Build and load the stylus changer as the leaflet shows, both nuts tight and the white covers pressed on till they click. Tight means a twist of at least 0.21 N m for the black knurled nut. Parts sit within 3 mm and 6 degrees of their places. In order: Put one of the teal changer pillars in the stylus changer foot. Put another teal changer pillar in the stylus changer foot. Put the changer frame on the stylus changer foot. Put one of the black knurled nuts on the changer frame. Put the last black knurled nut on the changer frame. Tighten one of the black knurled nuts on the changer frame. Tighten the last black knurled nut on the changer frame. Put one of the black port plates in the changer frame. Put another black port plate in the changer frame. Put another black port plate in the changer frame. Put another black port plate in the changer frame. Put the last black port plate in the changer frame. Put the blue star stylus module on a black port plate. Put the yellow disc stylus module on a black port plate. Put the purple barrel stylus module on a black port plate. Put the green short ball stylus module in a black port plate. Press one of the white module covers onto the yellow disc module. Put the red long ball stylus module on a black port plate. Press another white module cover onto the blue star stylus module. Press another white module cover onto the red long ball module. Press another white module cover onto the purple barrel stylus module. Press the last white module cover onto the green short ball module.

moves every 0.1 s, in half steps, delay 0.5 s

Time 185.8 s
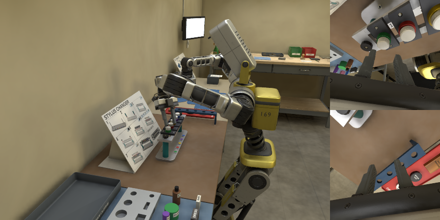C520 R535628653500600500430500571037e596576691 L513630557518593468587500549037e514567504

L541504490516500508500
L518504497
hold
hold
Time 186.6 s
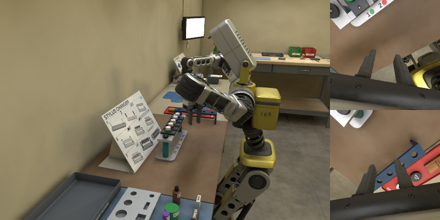C520 R535628653500600500430500571037e596576691 L538628551500600500587500548037e524563481

hold
hold
hold
hold
hold
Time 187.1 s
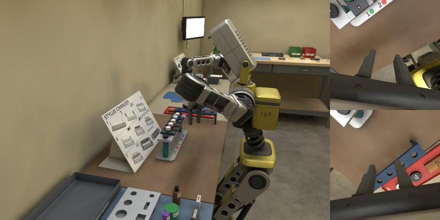C520 R535628653500600500430500571037e596576691 L538628551500600500587500548037e524563481

hold
hold
hold
hold
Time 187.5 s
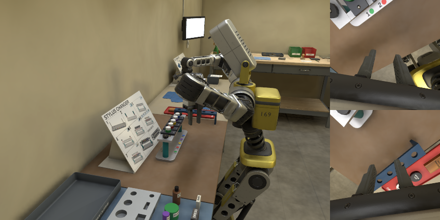C520 R535628653500600500430500571037e596576691 L538628551500600500588500548037e524563481

hold
hold
hold
hold
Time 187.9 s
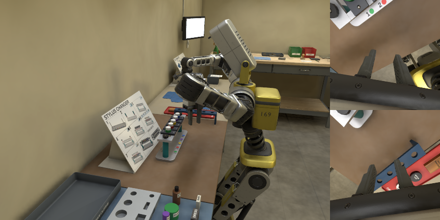C520 R535628653500600500430500571037e596576691 L538628551500600500588500548037e524563481

done
